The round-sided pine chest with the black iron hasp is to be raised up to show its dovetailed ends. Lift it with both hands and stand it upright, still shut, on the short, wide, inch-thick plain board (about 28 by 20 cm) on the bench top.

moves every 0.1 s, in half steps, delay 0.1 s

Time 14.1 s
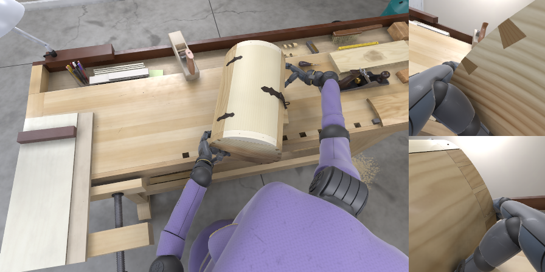C565 R591716422419557487477490597083t518489604i526592606m507592606e618686335 L520718344569556545561489421082t517520600i526408606m507408606e481681235

Lt520464506
Lt519464506
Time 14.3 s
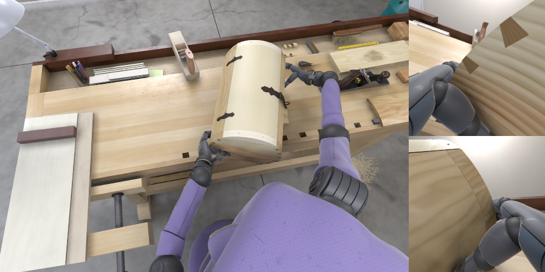C565 R591716422419557487477490597083t519489604i526592606m507592606e618686335 L520718344569556545561489421082t518521600i526409606m507408606e481681235

R496512492 L522490499
R508510500t505516503 L515490482t518464506
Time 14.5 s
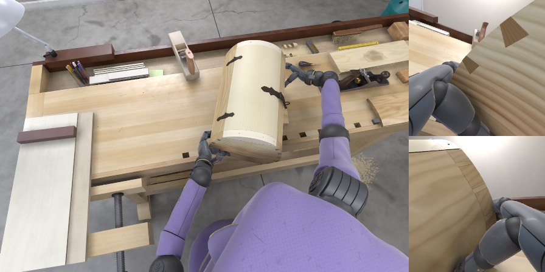C565 R591716422419557487477490597083t519489604i526592606m507592606e618686335 L520718344569556545561489421082t518520601i526408606m507408606e481681235

R524500507t504514503i500465499 L505488460e469516471
R540480507 L498486434t513469504i500534499e451522452
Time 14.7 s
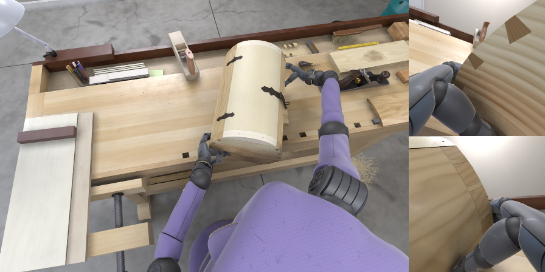C565 R593717424419557486476491597074t520496606i526586608m507586608e617684337 L520719342569556545561488421082t524513603i526410607m507410607e479683233

R550454500t501504500i500474498 L499490410502504496500t510476502i500531499
R556434486t497492498i500480498 L505496394504510496500t505489500i500525498
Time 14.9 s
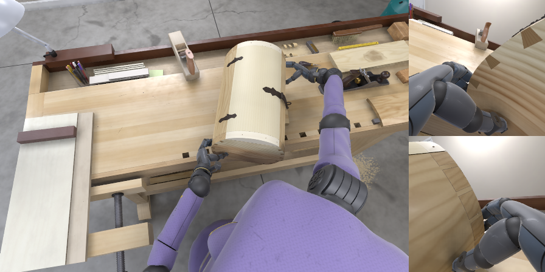C565 R597715425419557485476491597060t522503607i526578608m507578608e616678341 L519718334570555545560488421057t533493607i526420608m507420608e474685228

R553424474t495487497i500485499 L517502390506516496500t491512500i500518499
R543418465t496488497i500488499 L539502399508522494500t486522498i500514499
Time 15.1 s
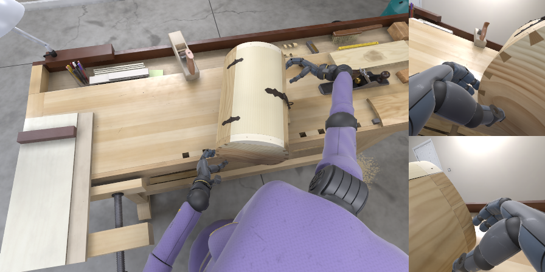C565 R604708424420558485476491597062t521499607i526577608m507577608e620675341 L520718323572554543557489419049t535487607i526423609m507423609e468689219

R537414459i500506500 L567502420512528494500t486521498i500511500e485514464
R535414457t499496499i500512499 L582504445512532494500t489513497i500494499
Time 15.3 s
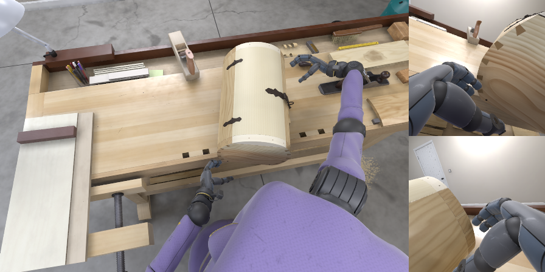C565 R608699420420558485476491597070t518492605i526578608m507578608e626677336 L525718313577551539550491414063t525502607i526423609m507422609e465693212

R529414455i500512498 L579504482510530494500i500488498
R525416453 L565502524510522494500i500488498
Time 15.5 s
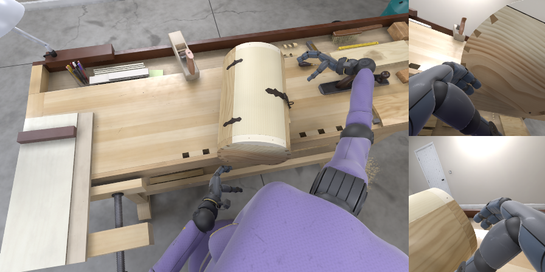C565 R611690416420558486476491597083t517489604i526587608m507587608e631677331 L535719308582548531539494408076t519510605i526417608m507417608e465694210

R523420453500500500500i500503499 L545500543506514496500e534482557
R519430457 L527498545e533486547
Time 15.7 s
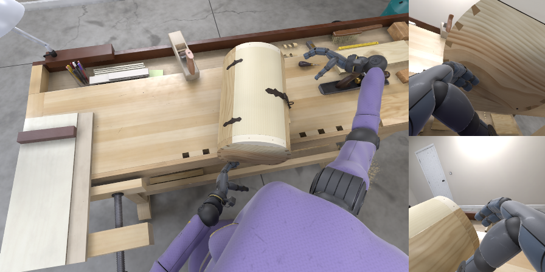C565 R614681411420558486476491597083t517489604i526591607m507591607e635678328 L541719312585545527532497405082t517511604i526410607m507410607e468692215

R513444464 L513498538e529490537
R511458474 L511496542i500495499e531488535
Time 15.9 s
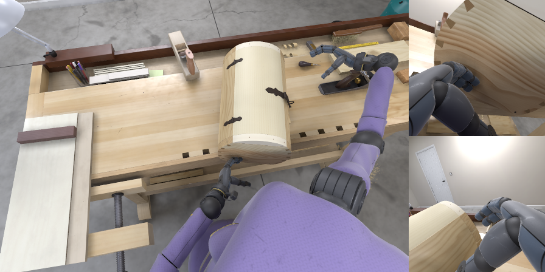C565 R616674407420558486476491597083t517489604i526592606m507592606e637678325 L543719316585545526531497405081t517511604i526414607m507414607e471691220

R508476486 L513496546i500492499e531484537
L513496546i500491498e531482539
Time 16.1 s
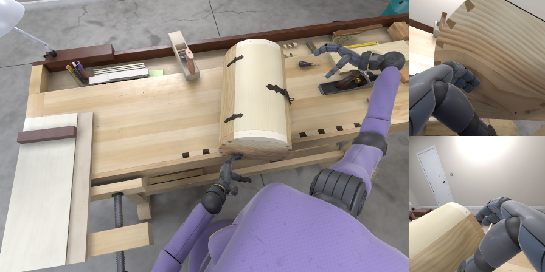C565 R617671404420558486476491597083t517489604i526592606m507592606e638677324 L544719320585545526531497405081t517511604i526414608m507414608e474690223

L513498544i500490498e531478539
L513498542i500489498e531474539
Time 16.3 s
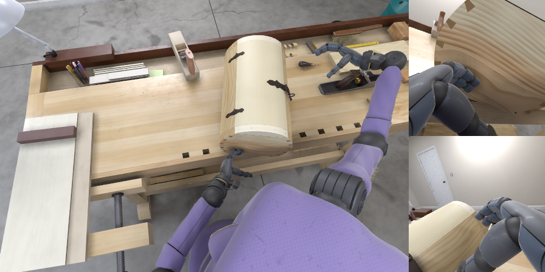C565 R617671405420558486476491597083t517489604i526592606m507592606e639677323 L545719325586545526531497405081t517511604i526414608m507414608e477689227

L506496512i500488497e516498510
L495492472i500487497e491530468
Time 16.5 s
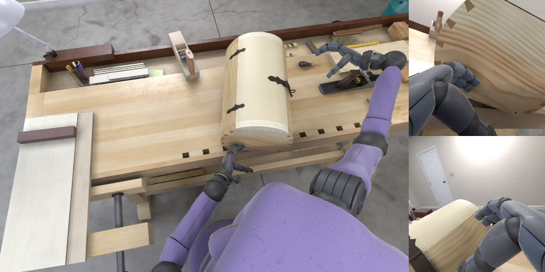C565 R617671404420558486476491597083t517489604i526592606m507592606e639677323 L546719329585545526531497405082t517511604i526413607m507413607e480686231

L482478435i500488497e466546437
L471460413i500498499e450540424
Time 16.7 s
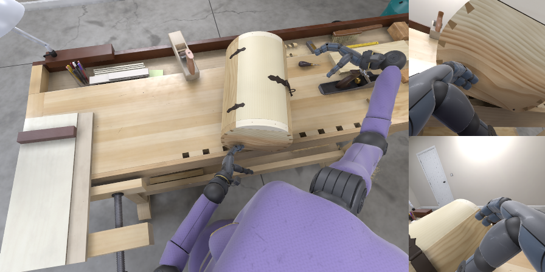C565 R617671405420558485476491597083t517489604i526592606m507592606e639677323 L545719325585545526531497405082t517511604i526406606m507406606e479689228

L467448417i500502501e448524432
L470444433i500503501
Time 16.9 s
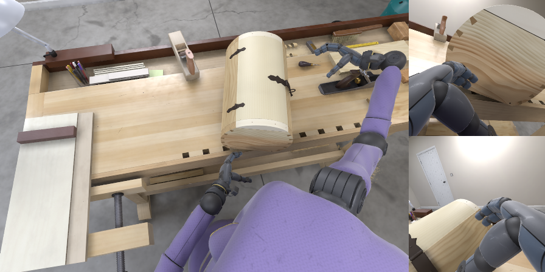C565 R617671405420558485476491597083t517489604i526592606m507592606e639677323 L542714316585545526531497405082t517511604i526405606m507405606e474694219

L477452453
L485462468
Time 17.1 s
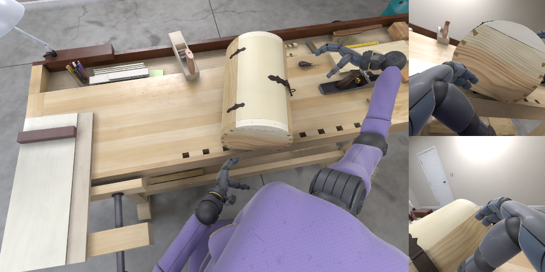C565 R617671404420558485476491597083t517489604i526592606m507592606e639677323 L539708309585545526531497405082t517511604i526407607m507407607e469696213

L491476480
L496488490
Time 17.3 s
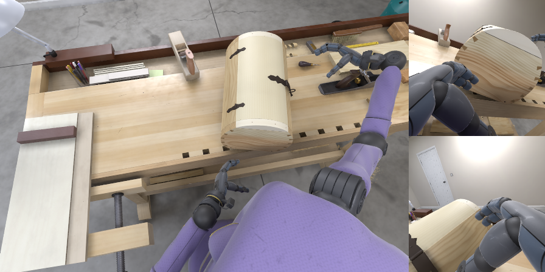C565 R617671405420558485476491597083t517489604i526592606m507592606e639677323 L538705307585545526531497405082t517511604i526408607m507408607e467695211

hold
L500498496
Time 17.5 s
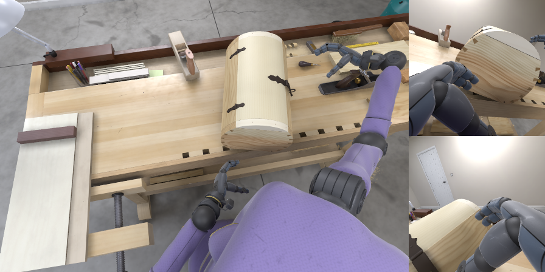C565 R617671405420558485476491597083t517489604i526592606m507592606e639677323 L537704306585545526531496405082t517511604i526408607m507408607e466695210

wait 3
R498496496
hold
hold
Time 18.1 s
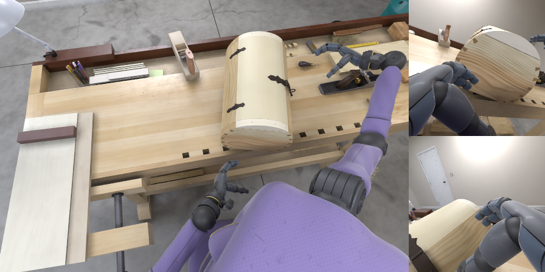C565 R617671405420558485476491597083t517489604i526592606m507592606e639677323 L537704306585545526531496405082t517511604i526408607m507408607e466695210

hold
hold
